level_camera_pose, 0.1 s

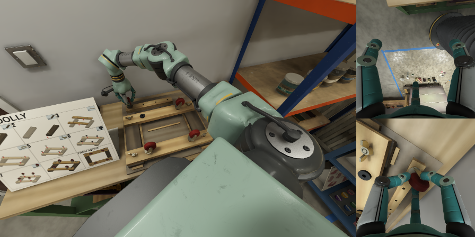R -279 522 526, 0 100 0, -30 0 95, 26, tips 0 -21 146, 19 10 146, -18 10 146. L -508 323 -105, 0 100 0, 74 0 68, 142, tips 0 82 147, 71 -41 147, -71 -41 147. Base. Head -42 52. Camera 604, 0 79 61, 100 0 0
R430631381500600500470500595026t500500500i500500500m500500500 L373581224500600500574500568142t500500500i500500500m500500500 B500500500 E500500

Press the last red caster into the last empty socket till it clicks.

R430630381500600500470500595010t500512495i483491492m517491491
